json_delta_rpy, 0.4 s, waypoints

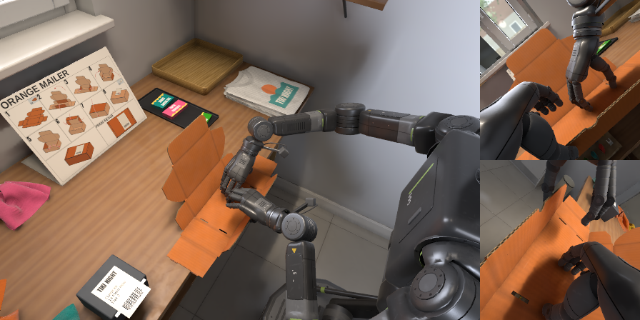R 510 -63 17, 10 1 -100, 0 100 1, 65, tips 15 7 124, 20 88 125, 4 86 125, -12 86 122, -27 85 110. L 443 35 75, 45 -12 -88, -85 23 -47, 68, tips 15 -4 124, 21 -87 125, 4 -86 125, -12 -87 122, -26 -83 111. Base. Camera 272 552 856, 25 -64 -73, -88 -47 10

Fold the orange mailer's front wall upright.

{"right": {"position": {"x": -2.6, "y": -3.0, "z": -13.8}, "rotation": {"roll": -0.4, "pitch": 0.4, "yaw": 0.1}, "grip": 0.66, "thumb": {"thumb_x": 0.0, "thumb_y": 1.0, "thumb_z": 0.5}, "index": {"index_x": 1.0, "index_y": -0.9, "index_z": 0.4}, "middle": {"middle_x": 0.0, "middle_y": 0.2, "middle_z": 0.1}, "ring": {"ring_x": 0.0, "ring_y": 0.3, "ring_z": 0.0}, "little": {"little_x": -1.1, "little_y": 3.1, "little_z": -1.0}}, "left": {"position": {"x": 40.3, "y": -1.3, "z": 0.0}, "rotation": {"roll": 1.1, "pitch": 4.4, "yaw": 0.0}, "grip": 0.54, "thumb": {"thumb_x": -0.1, "thumb_y": -9.7, "thumb_z": 0.0}, "index": {"index_x": 0.0, "index_y": -0.2, "index_z": 0.0}, "middle": {"middle_x": 0.0, "middle_y": -0.2, "middle_z": 0.0}, "ring": {"ring_x": 0.0, "ring_y": -0.2, "ring_z": 0.0}, "little": {"little_x": -1.0, "little_y": -4.3, "little_z": -1.3}}, "base": {"forward": 1.0, "left": -0.5, "turn_left": 0.0}}
